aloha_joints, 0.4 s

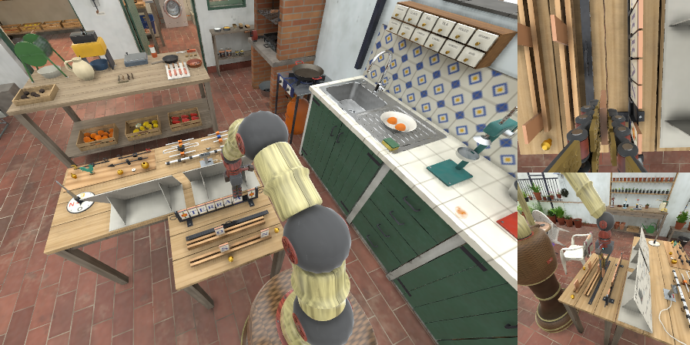R joints 2 26 38 79 1 38 -86, 632 -24 221, -2 1 -100, 99 -11 -2, 7. Torso joints 414. Base. Camera 50 156 1101, 57 -30 -77, -46 -89 0
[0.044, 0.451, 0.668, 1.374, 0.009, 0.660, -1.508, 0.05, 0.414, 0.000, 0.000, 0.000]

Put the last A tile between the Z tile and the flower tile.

[0.116, 0.595, 0.596, 1.212, 0.000, 0.739, -1.573, 0.00, 0.414, 0.000, 0.000, 0.000]
